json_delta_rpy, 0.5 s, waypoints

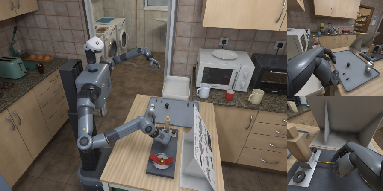R 581 -296 56, 5 46 -89, 94 -32 -11, 2, tips 18 32 123, 24 56 125, 6 45 63, -14 43 56. L 464 324 222, -1 -66 -75, -98 17 -13, 12, tips 17 -26 108, 26 -66 109, 6 -44 74, -13 -40 66. Base. Camera 551 -1178 1005, -10 82 -56, 99 12 0

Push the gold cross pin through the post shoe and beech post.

{"right": {"position": {"x": 0.2, "y": 1.7, "z": 1.7}, "rotation": {"roll": 0.7, "pitch": -0.1, "yaw": 1.0}, "grip": 0.00, "thumb": {"thumb_x": 1.0, "thumb_y": 8.0, "thumb_z": -2.0}, "index": {"index_x": 0.0, "index_y": -7.0, "index_z": -2.0}, "middle": {"middle_x": 0.0, "middle_y": 0.0, "middle_z": -0.1}, "ring": {"ring_x": 0.1, "ring_y": -0.1, "ring_z": 0.2}}, "left": {"thumb": {"thumb_x": -0.1, "thumb_y": -0.1, "thumb_z": 0.0}, "index": {"index_x": -0.4, "index_y": -0.1, "index_z": -0.1}, "middle": {"middle_x": 0.0, "middle_y": 0.0, "middle_z": 0.1}, "ring": {"ring_x": -0.2, "ring_y": 0.4, "ring_z": -0.5}}, "base": {"forward": -0.1, "left": 0.0, "turn_left": 0.0}}
